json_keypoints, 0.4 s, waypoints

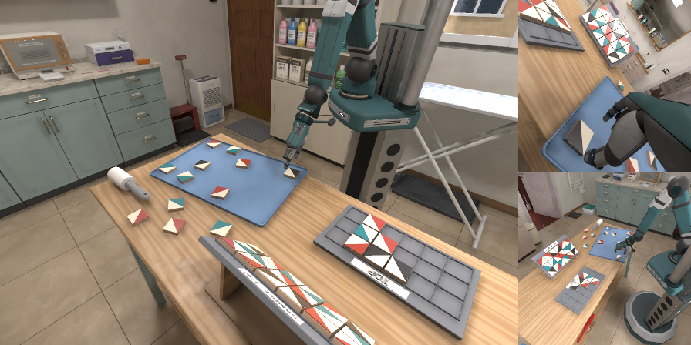R 393 251 68, 13 -11 -99, 66 75 0, 40, tips 15 9 125, 15 84 126, 6 43 74. Base. Camera 615 986 554, -12 -81 -58, -99 15 -1
{"arm": {"points": [377.4, 263.9, 186.1, 373.0, 228.4, 67.7, 412.3, 273.2, 67.8], "thumb": [15.1, 9.2, 124.6], "index": [15.3, 84.4, 125.7], "middle": [6.3, 43.2, 73.9]}, "base": [0.0, 0.0, 0.000]}

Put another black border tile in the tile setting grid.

{"arm": {"points": [371.7, 267.1, 149.4, 366.7, 231.5, 31.1, 405.7, 277.0, 30.9], "thumb": [14.8, 9.5, 124.5], "index": [15.3, 84.7, 125.7], "middle": [6.3, 44.0, 73.2]}, "base": [-0.1, 0.0, 0.000]}
